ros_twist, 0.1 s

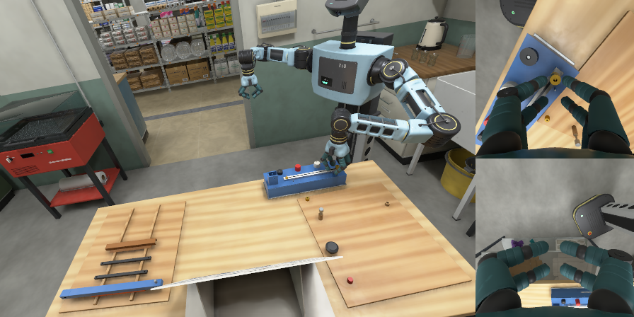R 362 -340 234, 0 0 -100, -87 50 0, 13, tips 19 -15 109, 19 14 109, -19 15 109, -19 -15 109. L 388 230 95, -1 0 -100, -11 99 0, 21, tips 19 18 131, 19 -19 131, -19 -18 131, -19 18 131. Base. Camera 1083 678 770, -39 -70 -60, -81 57 -14

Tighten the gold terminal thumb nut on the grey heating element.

right_twist: {linear: {x: 0.000, y: 0.000, z: 0.000}, angular: {x: 0.00, y: 0.00, z: 0.00}}
right_gripper: {position: 0.012}
right_thumb: {thumb_x: 0.000, thumb_y: 0.000, thumb_z: 0.000}
right_index: {index_x: 0.000, index_y: 0.000, index_z: 0.000}
right_middle: {middle_x: 0.000, middle_y: 0.000, middle_z: 0.000}
right_ring: {ring_x: 0.000, ring_y: 0.000, ring_z: 0.000}
left_twist: {linear: {x: 0.000, y: 0.000, z: 0.000}, angular: {x: 0.00, y: 0.00, z: -0.35}}
left_gripper: {position: 0.011}
left_thumb: {thumb_x: 0.000, thumb_y: 0.000, thumb_z: 0.000}
left_index: {index_x: 0.000, index_y: 0.000, index_z: 0.000}
left_middle: {middle_x: 0.000, middle_y: 0.000, middle_z: 0.000}
left_ring: {ring_x: 0.000, ring_y: 0.000, ring_z: 0.000}
cmd_vel: {linear: {x: 0.000, y: 0.000}, angular: {z: 0.00}}
